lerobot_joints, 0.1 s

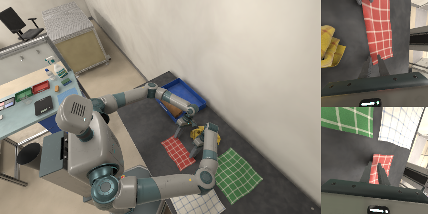R joints 71 15 -88 70 97 -104 -43, 549 -85 29, -53 -9 -84, -83 -15 54, 22. L joints 67 25 -83 83 100 -97 -22, 516 98 29, -53 -10 -84, -83 -15 54, 22. Torso joints 751. Base. Camera 320 -497 1150, 12 63 -77, 93 -35 -13
{"right_j1.pos": 71.1, "right_j2.pos": 15.0, "right_j3.pos": -88.0, "right_j4.pos": 70.3, "right_j5.pos": 97.0, "right_j6.pos": -103.7, "right_j7.pos": -42.8, "right_grip.pos": 17, "left_j1.pos": 67.2, "left_j2.pos": 24.7, "left_j3.pos": -83.2, "left_j4.pos": 82.6, "left_j5.pos": 99.8, "left_j6.pos": -96.6, "left_j7.pos": -21.8, "left_grip.pos": 17, "t1.pos": 751.1, "forward.pos": 0.0, "left.pos": 0.0, "turn_left.pos": 0.0}

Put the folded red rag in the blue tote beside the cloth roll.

{"right_j1.pos": 72.9, "right_j2.pos": 15.5, "right_j3.pos": -88.9, "right_j4.pos": 71.9, "right_j5.pos": 96.6, "right_j6.pos": -101.7, "right_j7.pos": -42.0, "right_grip.pos": 20, "left_j1.pos": 68.5, "left_j2.pos": 25.0, "left_j3.pos": -83.2, "left_j4.pos": 83.8, "left_j5.pos": 98.2, "left_j6.pos": -96.3, "left_j7.pos": -20.8, "left_grip.pos": 20, "t1.pos": 751.1, "forward.pos": 0.0, "left.pos": -0.1, "turn_left.pos": 0.0}
